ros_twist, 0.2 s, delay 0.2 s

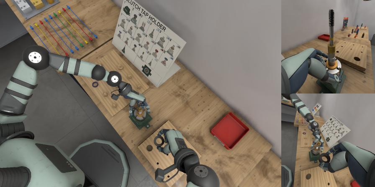R 403 -253 270, -25 37 -90, 83 56 0, 17, tips 13 19 104, 13 60 106, 5 38 53, -8 37 47. L 473 -102 94, -49 -52 -70, -72 69 -1, 48, tips 13 2 104, 12 -81 105, 6 -37 62, -8 -34 55. Base. Camera 325 -253 847, 28 26 -93, 63 -77 -3

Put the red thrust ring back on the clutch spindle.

right_twist: {linear: {x: 0.000, y: 0.000, z: 0.000}, angular: {x: 0.00, y: 0.00, z: 0.00}}
right_gripper: {position: 0.002}
right_thumb: {thumb_x: 0.000, thumb_y: 0.000, thumb_z: 0.000}
right_index: {index_x: 0.000, index_y: 0.000, index_z: 0.000}
right_middle: {middle_x: 0.000, middle_y: 0.000, middle_z: 0.000}
right_ring: {ring_x: 0.000, ring_y: 0.000, ring_z: 0.000}
left_twist: {linear: {x: 0.085, y: 0.095, z: 0.019}, angular: {x: 0.00, y: 0.00, z: 0.00}}
left_gripper: {position: 0.048}
left_thumb: {thumb_x: 0.000, thumb_y: 0.000, thumb_z: 0.000}
left_index: {index_x: 0.000, index_y: 0.000, index_z: 0.000}
left_middle: {middle_x: 0.000, middle_y: 0.000, middle_z: 0.007}
left_ring: {ring_x: 0.000, ring_y: 0.000, ring_z: 0.000}
cmd_vel: {linear: {x: 0.000, y: 0.000}, angular: {z: 0.00}}
